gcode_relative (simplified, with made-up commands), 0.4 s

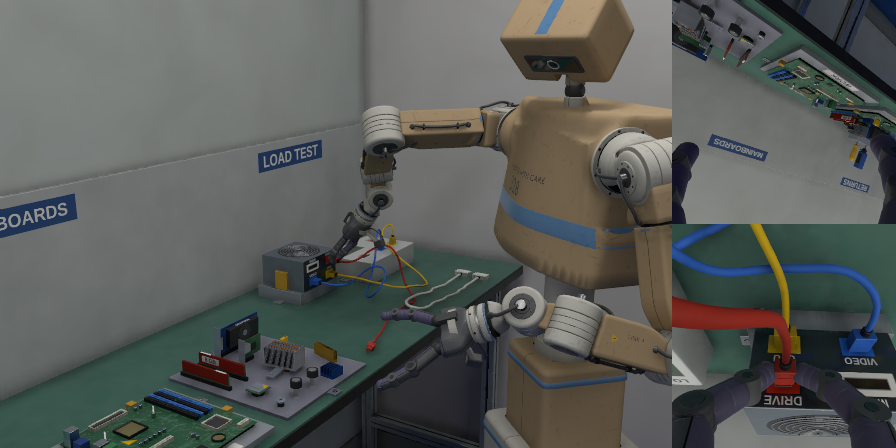R 374 -566 105, 41 -40 -82, 71 71 0, 10, tips 0 -13 145, 0 14 146. L 441 216 188, 83 -43 -35, 27 87 -42, 126, tips 0 75 146, 0 -74 147. Base. Camera 725 1308 689, -18 -95 -25, -98 19 -2

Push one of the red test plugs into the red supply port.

T1 G91 G1 X2.3 Y-2.8 Z-1.1 A0.0 B0.0 C0.0 S0.0
T1 M100 (thumb) 0.0 9.3 -8.1
T1 M100 (index) 0.0 -12.3 -12.2
